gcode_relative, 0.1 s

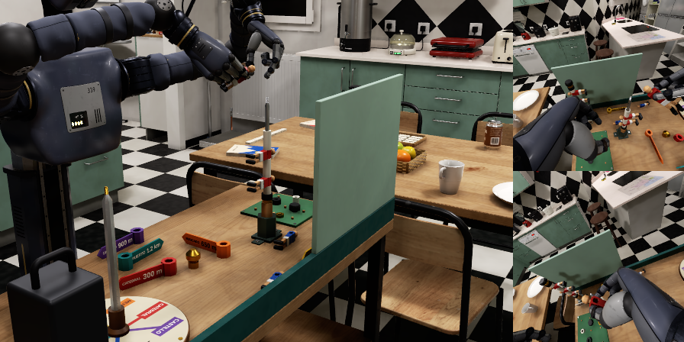R 555 103 404, 12 83 -55, 88 -34 -33, 4, tips 15 33 124, 16 58 125, 6 45 63, -10 42 56, -22 42 51. L 499 245 384, 3 -47 -88, -97 -22 8, 15, tips 15 -26 124, 15 -68 126, 6 -44 74, -10 -41 66, -22 -39 60. Base. Camera 1373 -966 600, -56 77 -30, 81 59 0

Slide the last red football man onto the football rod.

T1 G91 G1 X4.4 Y3.8 Z-1.8 A-5.0 B-2.0 C4.1 S0.0
T2 G91 G1 X0.0 Y1.8 Z-0.4 A1.2 B-0.6 C-0.7 S15.6
